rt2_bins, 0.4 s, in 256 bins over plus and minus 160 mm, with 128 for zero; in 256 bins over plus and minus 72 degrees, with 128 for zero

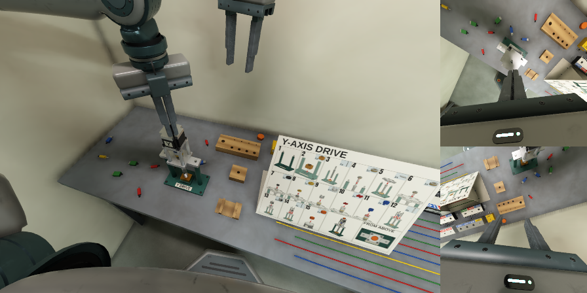R 625 32 1188, -1 0 -100, 57 82 0, 60. L 409 180 1105, -1 0 -100, 54 -84 0, 3. Base. Head 9 50. Camera 132 13 1398, 63 10 -77, 15 -99 0

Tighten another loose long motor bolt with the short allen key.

0 128 128 128 128 128 128 135 128 128 125 128 128 141 254 128 128 128 128 128
